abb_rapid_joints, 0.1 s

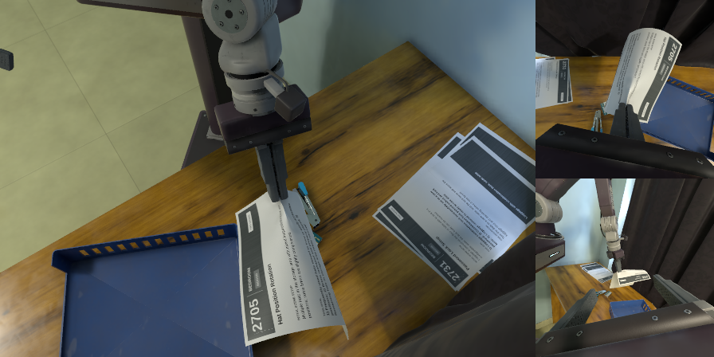R joints 32 45 98 60 95 3, 424 -152 409, 9 97 -24, 88 4 47, 110. L joints -1 27 132 84 -13 -55, 437 236 255, 37 21 -90, 49 -87 0, 2. Torso joints 758. Camera 692 286 792, -45 -11 -89, -19 98 -3
T_ROB_R: MoveAbsJ [32.5,45.2,98.1,59.9,94.5,3.3], vmax, fine, tool0;
T_ROB_R: g_MoveTo 110.0;
T_ROB_L: MoveAbsJ [-1.3,26.9,132.4,83.6,-12.8,-55.2], vmax, fine, tool0;
T_ROB_L: g_MoveTo 1.6;
Set_torso [758.5];

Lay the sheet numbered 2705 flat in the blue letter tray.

T_ROB_R: MoveAbsJ [32.5,45.3,98.0,59.9,94.5,3.4], vmax, fine, tool0;
T_ROB_L: MoveAbsJ [-6.8,28.5,130.6,85.1,-14.2,-53.9], vmax, fine, tool0;
T_ROB_L: g_MoveTo 2.8;
